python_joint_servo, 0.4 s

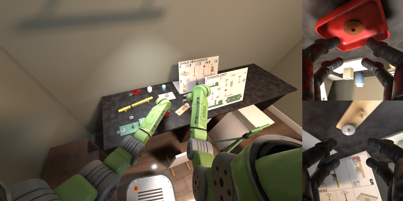R joints 21 3 37 74 35 -105 -56, 606 -387 124, 45 -13 -88, 35 93 4, 44, tips 18 -30 147, 18 30 146, -18 30 146, -18 -30 146. L joints -39 28 17 49 12 -78 -48, 612 -185 51, 46 -18 -87, 36 93 0, 37, tips 18 27 147, 18 -26 147, -18 -23 146, -18 23 146. Torso joints 728. Base. Head -8 50. Camera 111 -14 781, 63 -9 -77, -14 -99 0
right.servo_j([0.358, 0.057, 0.651, 1.300, 0.611, -1.837, -0.973])
right.gripper.move(0.044)
right.move_thumb(0.018, -0.030, 0.147)
right.move_index(0.018, 0.030, 0.146)
right.move_middle(-0.018, 0.030, 0.146)
right.move_ring(-0.018, -0.030, 0.146)
left.servo_j([-0.683, 0.496, 0.293, 0.860, 0.215, -1.358, -0.841])
left.gripper.move(0.037)
left.move_thumb(0.018, 0.027, 0.147)
left.move_index(0.018, -0.026, 0.147)
left.move_middle(-0.018, -0.023, 0.146)
left.move_ring(-0.018, 0.023, 0.146)
torso.move(0.728)
base.move(0.000, 0.000, 0.000)
head.move(-0.140, 0.872)

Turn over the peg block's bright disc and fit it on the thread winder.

right.servo_j([0.361, 0.203, 0.507, 1.145, 0.488, -1.619, -1.089])
right.move_thumb(0.018, -0.031, 0.147)
right.move_index(0.018, 0.030, 0.147)
right.move_middle(-0.018, 0.030, 0.147)
right.move_ring(-0.018, -0.030, 0.147)
left.servo_j([-0.666, 0.282, 0.445, 1.100, 0.263, -1.455, -0.819])
left.gripper.move(0.036)
left.move_index(0.018, -0.027, 0.147)
left.move_middle(-0.018, -0.026, 0.147)
left.move_ring(-0.018, 0.026, 0.146)
